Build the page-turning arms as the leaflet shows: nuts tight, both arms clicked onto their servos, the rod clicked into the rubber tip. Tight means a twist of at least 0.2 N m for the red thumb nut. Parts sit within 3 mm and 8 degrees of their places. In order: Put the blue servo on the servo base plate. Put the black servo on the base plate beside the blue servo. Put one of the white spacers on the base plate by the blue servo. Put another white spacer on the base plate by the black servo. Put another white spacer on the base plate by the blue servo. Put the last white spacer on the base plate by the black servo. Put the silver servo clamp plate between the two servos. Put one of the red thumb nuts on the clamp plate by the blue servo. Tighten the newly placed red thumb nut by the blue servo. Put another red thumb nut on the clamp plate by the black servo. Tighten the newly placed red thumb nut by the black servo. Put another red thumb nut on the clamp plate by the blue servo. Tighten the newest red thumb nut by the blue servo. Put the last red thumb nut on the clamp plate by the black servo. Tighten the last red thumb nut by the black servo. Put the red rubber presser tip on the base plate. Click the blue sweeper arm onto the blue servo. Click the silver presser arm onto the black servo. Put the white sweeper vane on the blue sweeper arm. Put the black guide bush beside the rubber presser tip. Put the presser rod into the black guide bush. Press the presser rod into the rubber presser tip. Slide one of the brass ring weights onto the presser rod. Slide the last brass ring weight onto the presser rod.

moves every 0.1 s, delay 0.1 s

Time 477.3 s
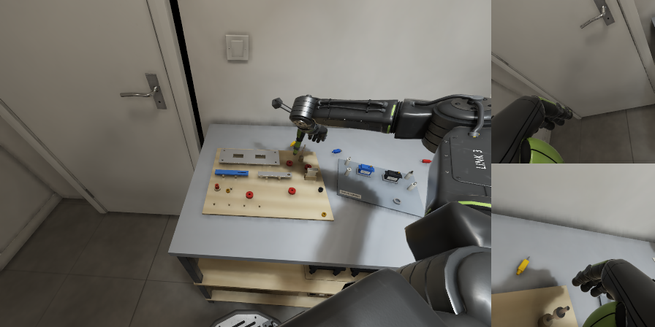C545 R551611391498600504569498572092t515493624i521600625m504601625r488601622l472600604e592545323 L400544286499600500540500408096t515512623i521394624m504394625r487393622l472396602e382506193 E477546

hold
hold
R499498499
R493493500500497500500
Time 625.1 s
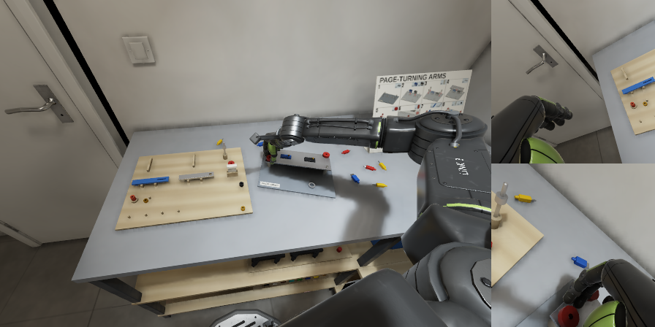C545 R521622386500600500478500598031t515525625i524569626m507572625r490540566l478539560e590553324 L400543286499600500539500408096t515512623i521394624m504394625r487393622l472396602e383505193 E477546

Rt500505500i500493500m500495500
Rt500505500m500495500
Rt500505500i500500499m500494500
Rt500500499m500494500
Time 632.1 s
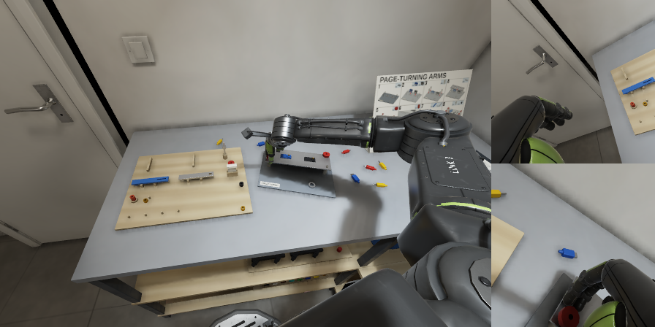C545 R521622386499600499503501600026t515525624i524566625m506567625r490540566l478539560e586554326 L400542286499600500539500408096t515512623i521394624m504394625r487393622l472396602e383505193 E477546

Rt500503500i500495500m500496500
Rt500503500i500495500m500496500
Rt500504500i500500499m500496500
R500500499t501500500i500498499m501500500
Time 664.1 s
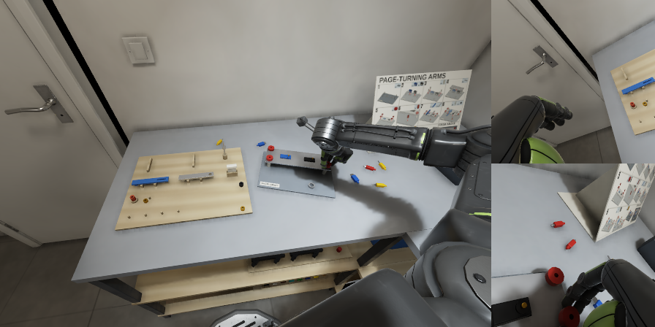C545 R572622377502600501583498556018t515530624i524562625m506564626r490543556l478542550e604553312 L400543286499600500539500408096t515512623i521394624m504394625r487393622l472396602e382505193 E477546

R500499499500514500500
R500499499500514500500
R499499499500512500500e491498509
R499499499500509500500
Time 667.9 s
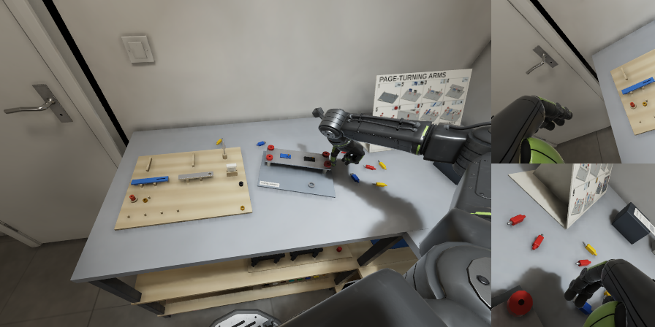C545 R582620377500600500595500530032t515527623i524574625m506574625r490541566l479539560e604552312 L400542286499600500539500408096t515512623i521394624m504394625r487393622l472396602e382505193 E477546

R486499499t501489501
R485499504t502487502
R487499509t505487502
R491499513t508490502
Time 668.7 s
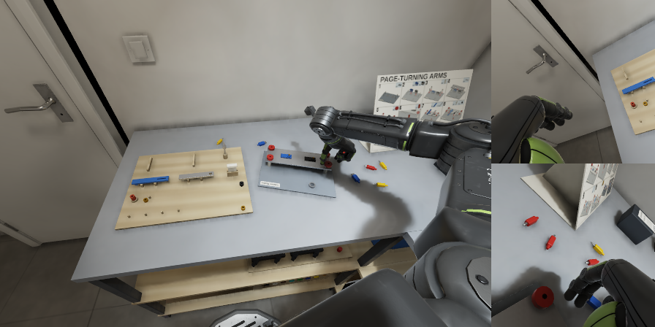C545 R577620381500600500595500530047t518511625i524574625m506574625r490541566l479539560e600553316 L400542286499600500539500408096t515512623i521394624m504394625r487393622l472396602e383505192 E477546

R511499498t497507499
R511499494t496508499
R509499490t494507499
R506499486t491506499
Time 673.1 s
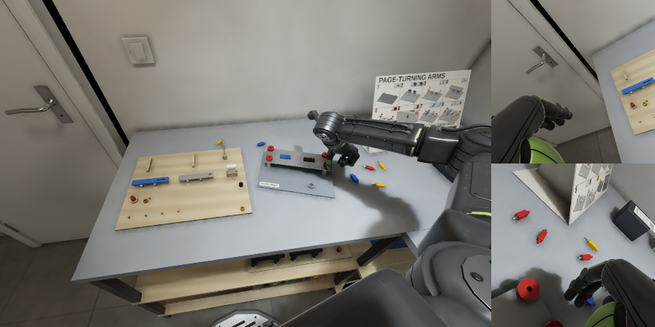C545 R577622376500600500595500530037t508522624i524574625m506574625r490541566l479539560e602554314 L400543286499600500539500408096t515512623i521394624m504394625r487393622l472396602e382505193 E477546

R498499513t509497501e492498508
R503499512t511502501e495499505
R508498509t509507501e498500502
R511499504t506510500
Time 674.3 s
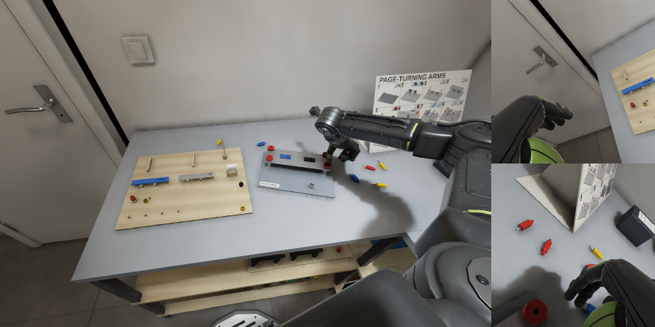C545 R581622382500600500595500530033t516525624i524574625m506574625r490541566l479539560e601553315 L400543286499600500539500408096t515512623i521394624m504394625r487393622l472396602e382505193 E477546

R504499488t497496500
R500499487t496494501
R495499488t496493501
R491499490t497492501
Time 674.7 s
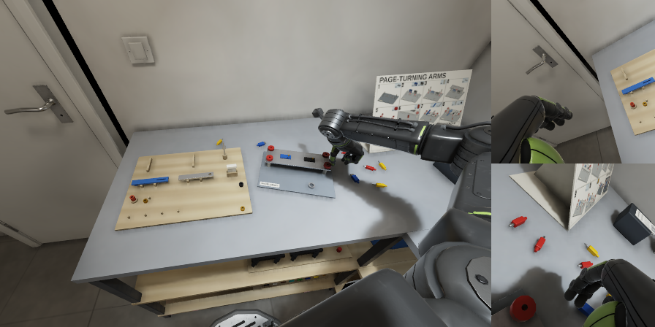C545 R582621378500600500596500530033t516526623i524574625m506574625r490541566l479539560e604552312 L400543286499600500539500408096t515512623i521394624m504394625r487393622l472396602e382505192 E477546

R487499494t498491501
R486500499t500489501
R486500505
R489500508t504491501
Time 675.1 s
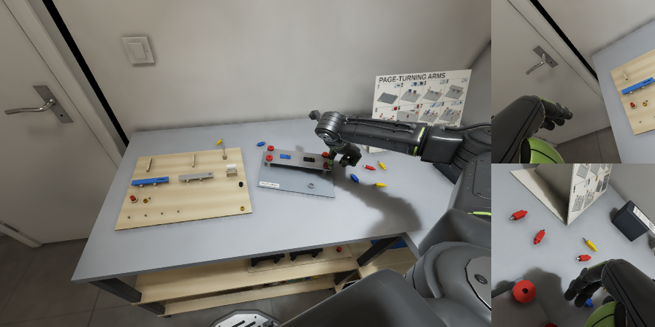C545 R579621376500600500595500530037t510522624i524574625m506574625r490541566l479539560e603553313 L400543286499600500539500408096t515512623i521394624m504394625r487393622l472396602e382505193 E477546

R494499511t507495501
R499499512t508500501
R504499511t508504501
R509499508t505507500
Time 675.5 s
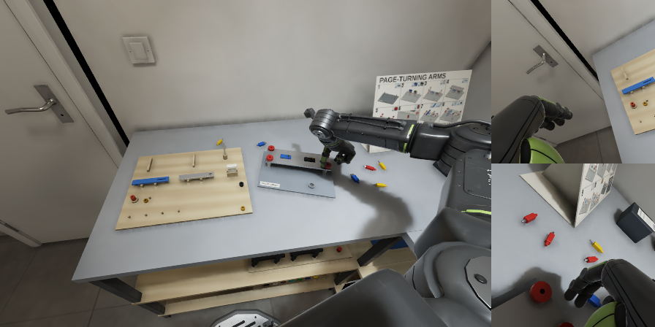C545 R576622380499600500595500530048t513510625i524574625m506574625r490541566l479539560e600553316 L400543286499600500539500408096t515512623i521394624m504394625r487393622l472396602e382505193 E477546

R511499503t503508500
R512499499t500509499
R511498494t498508499
R509498490t495508499
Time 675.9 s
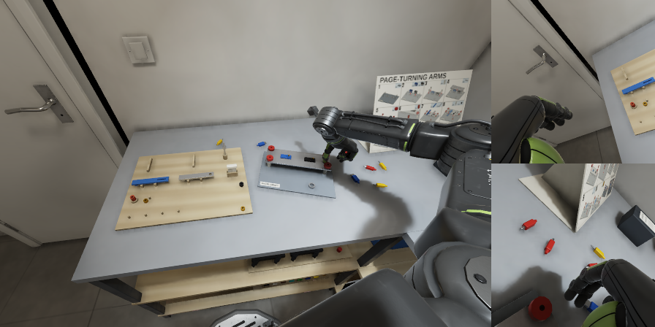C545 R580622382499600500595500530043t521515625i524574625m506574625r490541566l479539560e601553315 L400543286499600500540500408096t515512623i521394624m504394625r487393622l472396602e382505192 E477546

R505499487
R500499486t491501500
R494499488t493498500
R491499491t495496500
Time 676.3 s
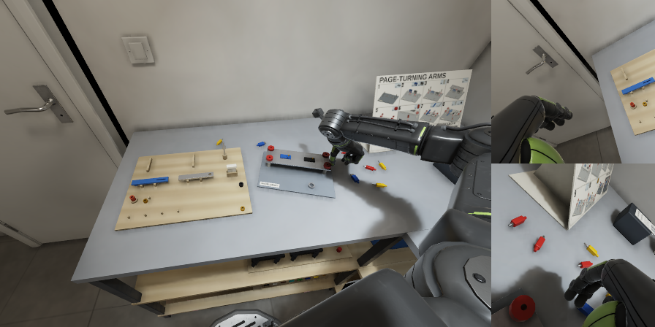C545 R582622378500600500596500530033t517526624i524574625m506574625r490541566l479539560e604553312 L400543286499600500539500408096t515512623i521394624m504394625r487393622l472396602e382505192 E477546

R488500495t497493501
R486499499t498491501
R486499504t501489501
R487499507t504489501
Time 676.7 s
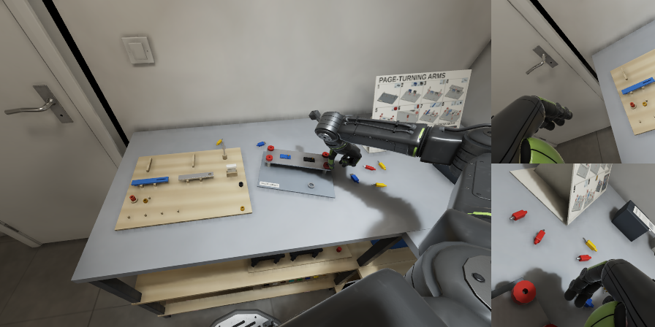C545 R579622376500600500596500530032t510526623i524574625m506574625r490541566l479539560e603553313 L400543286499600500539500408096t515512623i521394624m504394625r487393622l472396602e382505193 E477546

R483499504t507488502
R479499501t510486503e491497509
R483499501t512487503e493497507
R494498500t505499500
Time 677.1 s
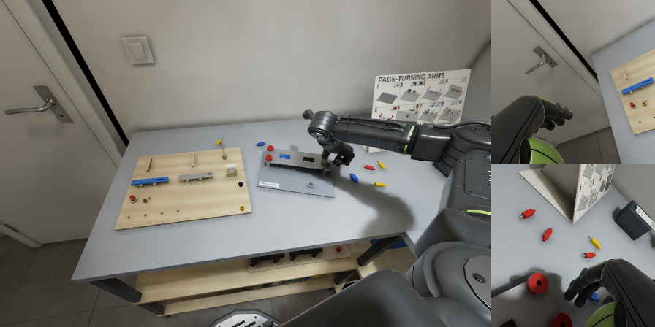C545 R573622377499600500595501530041t512517624i524574625m506574625r490541566l479539560e599553316 L400542286499600500540500408096t515512623i521394624m504394625r487393622l472396602e382505193 E477546

Rt501505499
Rt499506499
hold
hold
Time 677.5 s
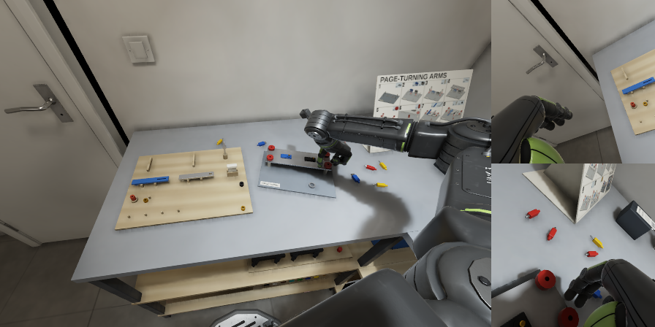C545 R572621377500600500595500530041t516518624i524574625m506574625r490541566l479539560e599552317 L400542286499600500539500408096t515512623i521394624m504394625r487393622l472396602e382505193 E477546

R500499499
hold
R501499498
hold
R500499499
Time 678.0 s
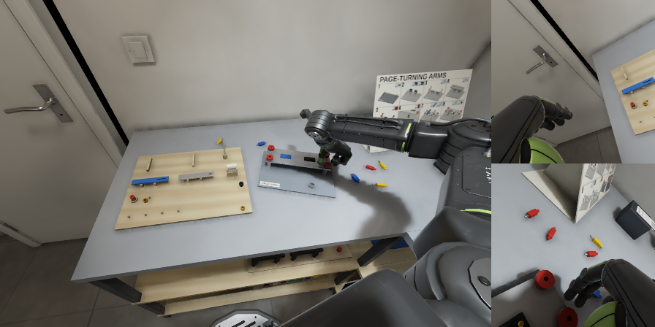C545 R572621376500600500595500530039t515519624i524574625m506574625r490541566l479539560e600552316 L400542286499600500539500408096t515512623i521394624m504394625r487393622l472396602e383505193 E477546

hold
R499500499
R498502499
R498502499500494500500
R499500499500482500500
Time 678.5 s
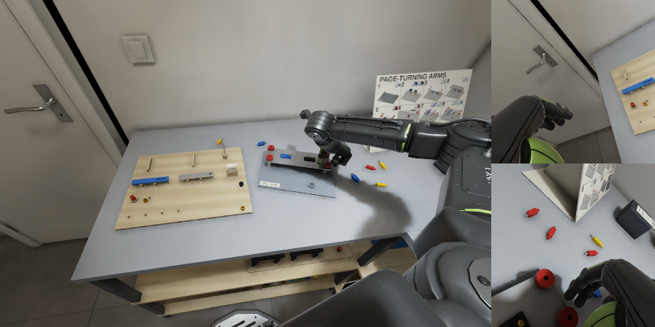C545 R572622376500600500595500530039t515519624i524574625m506574625r490541566l479539560e599553317 L400542286499600500539500408096t515512623i521394624m504394625r487393622l472396602e382505193 E477546

R501499499500469500500
R501499499500459501500
R501499498500454501500
R500499498500451501500
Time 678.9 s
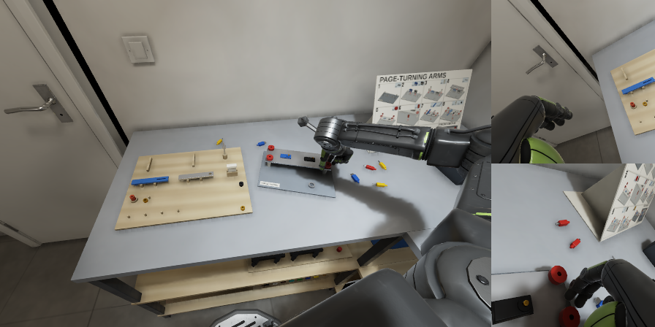C545 R572622377500600500575501567039t515519624i524574625m506574625r490541566l479539560e607552309 L400542286499600500539500408096t515512623i521394624m504394625r487393622l472396602e382505193 E477546

R500500499500452501500
R500500499501454501500
R501500499501458501500
R501500500500464501500i500499500
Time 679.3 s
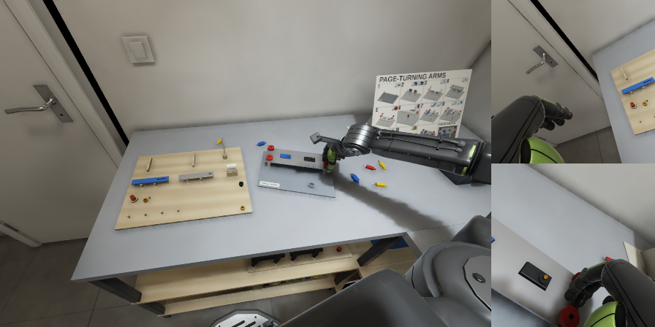C545 R572622376500600499512501599039t515519624i524574625m506573625r490541566l479539560e616550297 L400542286499600500539500408096t515512623i521394624m504394625r487393622l472396602e382505193 E477546

R500500501500468500500
R500500501500470500500m501503501
R501500500500471500500
R501500500500471500500m500501500
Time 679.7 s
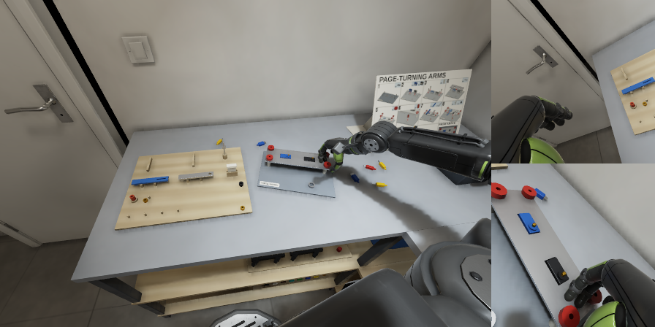C545 R572622377499600500463500593039t515519624i524573625m506574625r490541566l479539560e618549293 L400542286499600500539500408096t515512623i521394624m504394625r487393622l472396602e382505193 E477546

R499500500500471500500
R499500499500469500500i500501500
R500499499500466500500e491501517
R499499500500464500500
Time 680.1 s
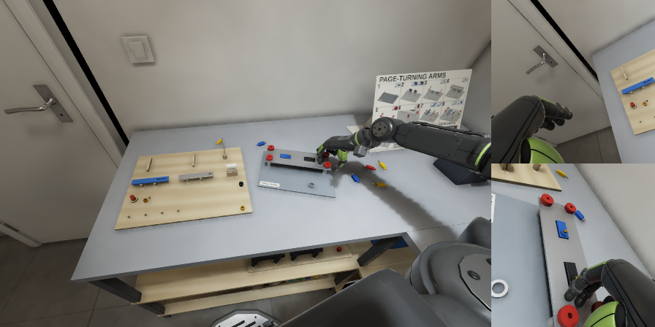C545 R572622377500600500427500568039t515519624i524573625m506574625r490541566l479539560e616550296 L400542286499600500539500408096t515512623i521394624m504394625r487393622l472396602e382505193 E477546

R498499500500466501500m500499500
R498499499500470501500
R499499499500482500500
R500499499500493499500
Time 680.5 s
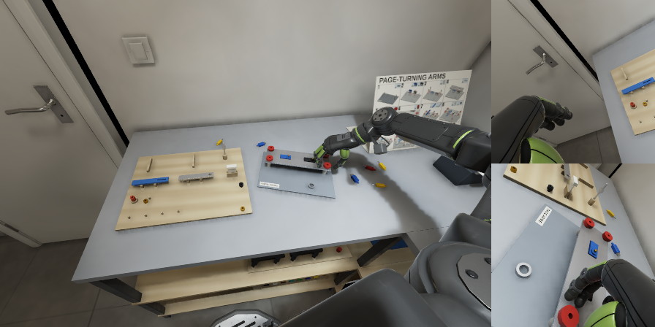C545 R572623377499600500403499525039t515519624i524574625m506574625r490541566l479539560e610552305 L400543286499600500540500408096t515512623i521394624m504394625r487393622l472396602e382505192 E477546

hold
hold
hold
Rt500505500i500495500m500496500
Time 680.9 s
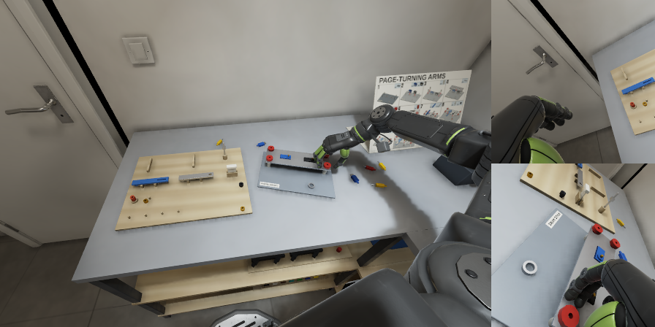C545 R572623377499600500402499518039t515519624i524574625m506573625r490541566l479539560e609553306 L400543286499600500540500408096t515512623i521394624m504394625r487393622l472396602e382505193 E477546

hold
Rm500496500
Rt500504500i500495500m500496500
Ri500495500m500496500
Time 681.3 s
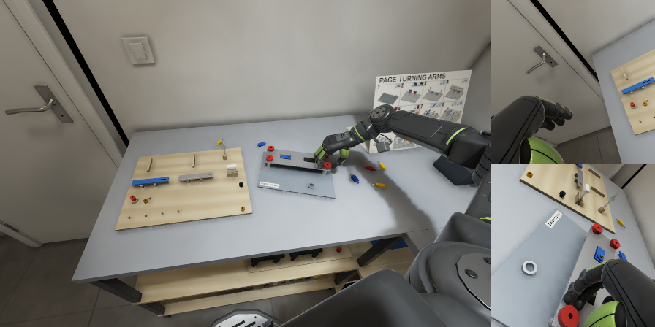C545 R572623377499600500402500519030t515524624i524569625m506569625r490541566l479539560e609553306 L400543286499600500539500408096t515512623i521394624m504394625r487393622l472396602e382505193 E477546

R500499500501500500500t500503500i500495500m500496500
Rt500504500i500495500m500496500
R500499499i500495500m500496500
Rt500504500i499500500m500496500
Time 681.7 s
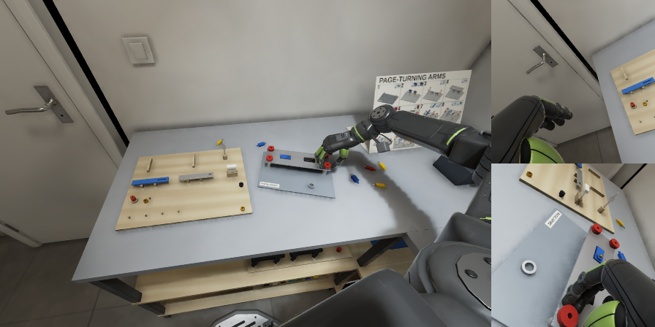C545 R572623377499600501402499519021t515528624i524564626m506564625r490541566l479539560e609553306 L400543286499600500539500408096t515512623i521394624m504394625r487393622l472396602e382505193 E477546

Rt499500500i500498500m500499500
Rt501512497i499493498m500495498r500500498l500500499
Rt502523492i498486496m499490495r500500497l500500497
Rt504531487i497483493m499485493
Rr500500497l501500497
R500499499500501500500t504530487i497482493m500485493r500500497l501501498
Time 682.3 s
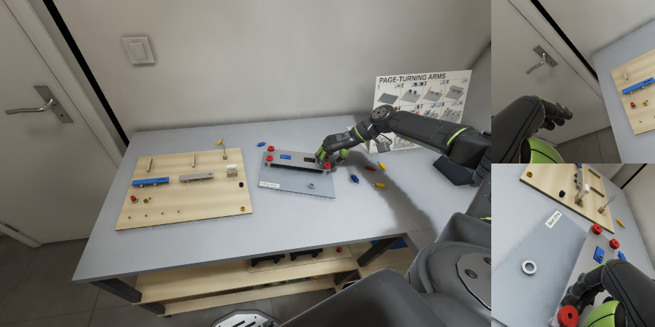C545 R572623377499600501402499519017t515531624i524563626m506563625r490541564l479539557e609553306 L400543286499600500539500408096t515512623i521394624m504394625r487393622l472396602e382505193 E477546

R500499499500505500500t503527490i498483495m500487495l501501498
R500499499500509500500t503520493i498486496m500489496r500500497l500500498
R500499498500512500500t503521493i498487496l500500498
R500499498500515500500t504524491i497486495m500487495r500500497l500500498
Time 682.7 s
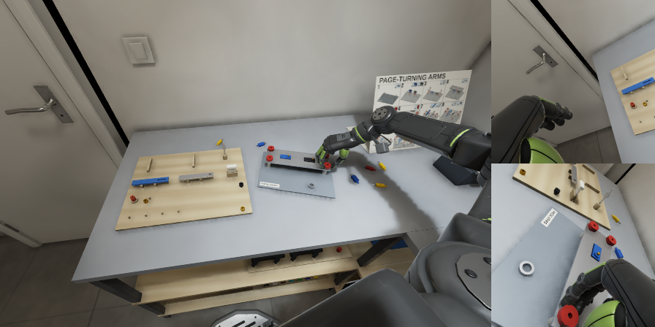C545 R572623377499600500403499525017t514531624i525562626m506563625r490541561l479540555e610552304 L400543286499600500539500408096t515512623i521394624m504394625r487393622l472396602e382505193 E477546

R500500498500516500500t504526490i497485495m500486494r500501497l500501498
R500499498500516500500t506529488i497484494m499484493
R501499498500517499500t507530488m499483492l500501499
R501500498500517499500t509530488r499501499l500501499
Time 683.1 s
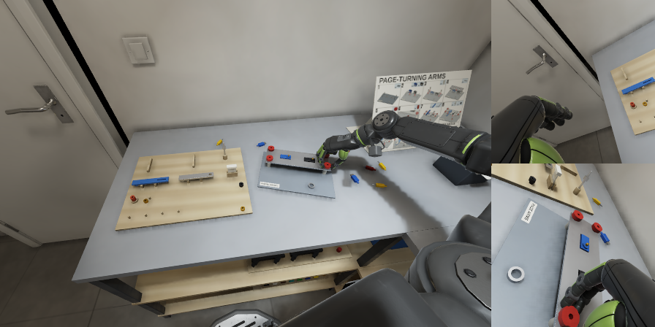C545 R572623376499600500412499547016t512531624i525561625m506563625r491541557l479541552e614551300 L400543286499600500539500408096t515512623i521394624m504394625r487393622l472396602e382505193 E477546

R501499498500514500500r499501499
R501499498500510500500
R500499499500506500500t511528488i495484494r500501499
hold
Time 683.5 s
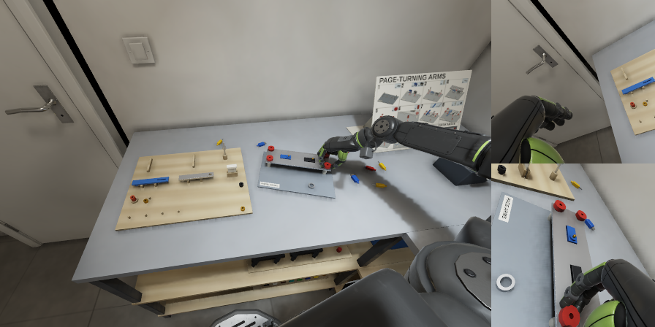C545 R572623376499600500423499564014t510533623i526561625m507564625r490542557l478542551e616550296 L400543286499600500539500408096t515512623i521394624m504394625r487393622l472396602e382505193 E477546

Rt512529488
hold
R501499498500502499500t513529487
R501499498500509499500
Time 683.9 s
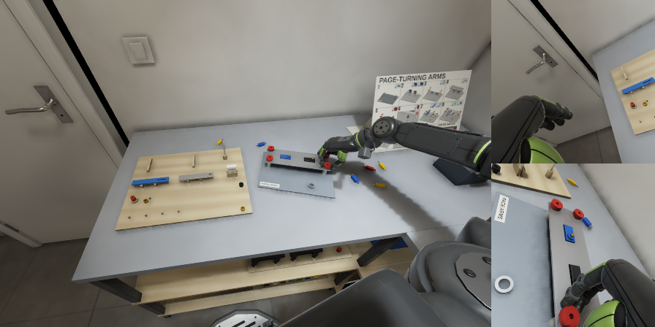C545 R572623376499600500424499565015t511532624i524561625m507563625r490543556l478542551e616550296 L400543286499600500539500408096t515512623i521394624m504394625r487393622l472396602e382505193 E477546

R501499497500515500500
R501499497500511500500
R501499497500505500500t510528488i496483493m499482491
hold
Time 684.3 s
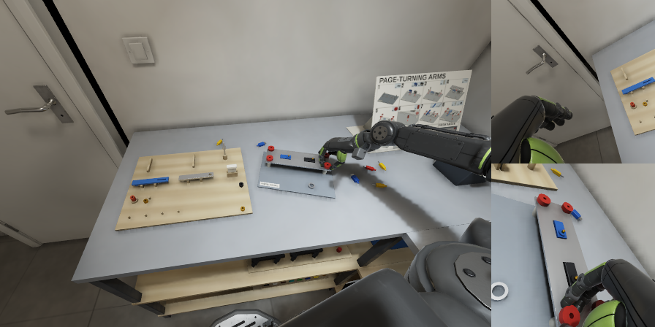C545 R572623376499600501435499576015t514533623i525562626m507564626r490543556l478542551e617549294 L400543286499600500539500408096t515512623i521394624m504394625r487393622l472396602e382505193 E477546

hold
R501499497499509499500
R501499497499516499500
R501499498500512500500
